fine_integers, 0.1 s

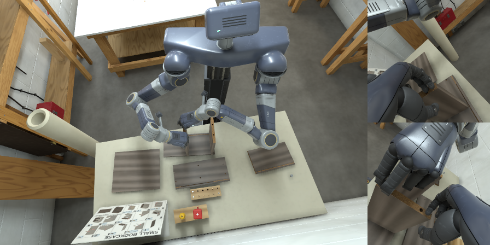R 353 -184 1056, 0 4 -100, -11 99 4, 14, tips 15 24 124, 16 62 122, 6 44 75, -10 40 66, -22 39 60. L 248 -161 1057, 0 -6 -100, -11 99 -6, 28, tips 15 -25 124, 23 -68 125, 6 -68 125, -10 -40 66, -22 -39 59. Base. Camera 659 -72 2031, -39 -10 -91, -8 99 -8
35297,-18424,105577,-1711,31309,646,1371,1510,2420,12447,1588,6193,12244,622,4389,7474,-995,4033,6616,-2166,3916,5974,24757,-16102,105690,1786,-31305,941,2811,1519,-2487,12392,2309,-6768,12496,635,-6826,12475,-986,-4012,6607,-2159,-3904,5933,0,0,0

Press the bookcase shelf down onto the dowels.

35383,-18958,103806,-1739,31392,77,2152,1523,2406,12447,1488,7755,12753,614,4394,7488,-1023,4033,6649,-2128,3969,5944,24747,-15724,103659,1735,-31316,-5,3243,1489,-2466,12372,2429,-7287,12735,686,-7170,12713,-1020,-4023,6657,-2140,-3908,5926,-12,-7,-3
